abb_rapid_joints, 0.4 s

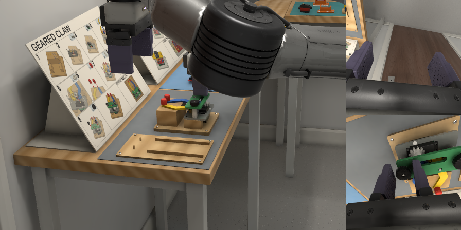R joints 93 43 -105 109 -92 77 -109, 491 -186 86, 0 1 -100, 8 100 1, 32. L joints 109 53 -89 102 105 -103 50, 499 292 315, 0 0 -100, 0 100 0, 94. Torso joints 317. Camera 148 1203 605, 27 -88 -38, -96 -28 -4
T_ROB_R: MoveAbsJ [93.2,42.7,-104.7,109.4,-92.0,76.9,-109.0], vmax, fine, tool0;
T_ROB_R: g_MoveTo 31.5;
T_ROB_L: MoveAbsJ [109.1,53.2,-89.1,101.9,104.8,-103.3,50.5], vmax, fine, tool0;
T_ROB_L: g_MoveTo 94.0;
Set_torso [316.8];

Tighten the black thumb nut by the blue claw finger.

T_ROB_R: MoveAbsJ [93.0,42.4,-104.6,109.1,-92.1,77.4,-154.9], vmax, fine, tool0;
T_ROB_R: g_MoveTo 0.0;
T_ROB_L: MoveAbsJ [109.0,53.3,-89.2,101.9,104.7,-103.2,50.5], vmax, fine, tool0;
Set_torso [318.0];
